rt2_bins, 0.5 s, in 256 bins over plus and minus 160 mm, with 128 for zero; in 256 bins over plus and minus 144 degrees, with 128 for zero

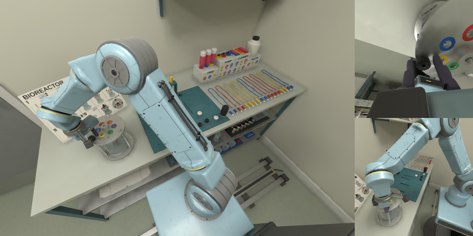R 442 357 191, 0 0 -100, 57 -82 0, 36. Base. Camera 8 151 710, 56 -28 -78, -45 -90 0

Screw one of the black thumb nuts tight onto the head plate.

0 123 116 128 128 128 181 126 128 128 128
